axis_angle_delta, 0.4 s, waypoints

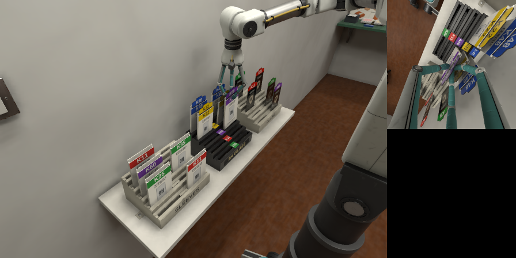R 491 -294 229, -2 -8 -100, 100 1 -2, 2, tips 0 -11 199, 4 3 199, -5 3 198. Base. Camera 65 448 698, 51 -61 -60, -76 -65 0

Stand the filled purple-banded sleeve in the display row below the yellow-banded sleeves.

position: 0.0 0.4 -1.0; rotation: 0.69 0.18 -0.70 1.0; gripper: 0.4; thumb: 0.0 1.4 -0.5; index: -1.3 -1.0 -0.6; middle: 1.4 -0.9 -0.6
base: 0.0 0.1 0.0
